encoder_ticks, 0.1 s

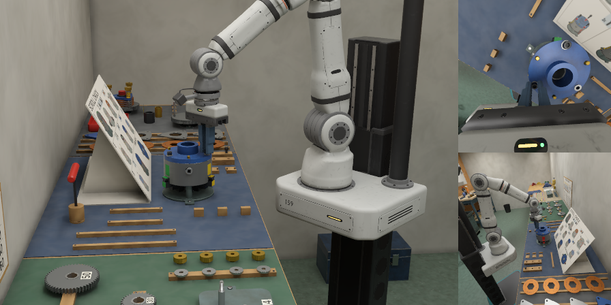R joints 24 1 127 0 52 -26, 388 -150 134, 0 0 -100, 2 -100 0, 12. Torso joints 439. Base. Camera 1477 1013 611, -68 -67 -29, -71 71 1
2326,2062,3492,2046,2639,1755,12,439,0,0,2048

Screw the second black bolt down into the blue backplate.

2327,2063,3492,2047,2639,2112,0,439,0,0,2048
